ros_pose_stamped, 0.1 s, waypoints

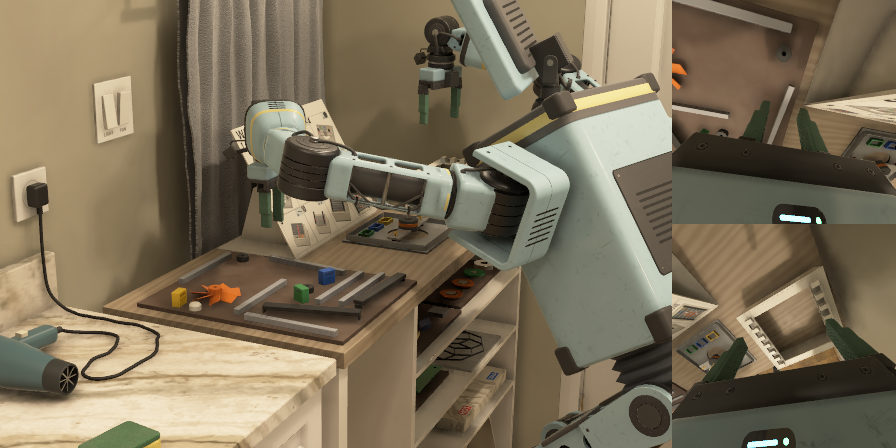R 659 -314 214, 0 0 -100, 0 -100 0, 110. L 570 332 104, -1 -1 -100, 31 -95 1, 39. Base. Camera -960 1743 706, 66 -69 -28, -72 -69 0
right_pose: {position: {x: 0.6586, y: -0.3138, z: 0.2144}, orientation: {x: -1.000, y: 0.000, z: -0.001, w: 0.000}}
right_gripper: {position: 0.1100}
left_pose: {position: {x: 0.5700, y: 0.3321, z: 0.1042}, orientation: {x: 0.988, y: 0.155, z: -0.005, w: 0.004}}
left_gripper: {position: 0.0388}
base: {forward: 0.0000, left: 0.0000, turn_left: 0.000}

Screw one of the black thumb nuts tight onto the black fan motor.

right_pose: {position: {x: 0.6593, y: -0.3142, z: 0.2146}, orientation: {x: -1.000, y: 0.000, z: -0.001, w: 0.000}}
left_pose: {position: {x: 0.5971, y: 0.3613, z: 0.0844}, orientation: {x: 0.989, y: 0.150, z: -0.004, w: 0.002}}
base: {forward: 0.0001, left: 0.0000, turn_left: 0.000}
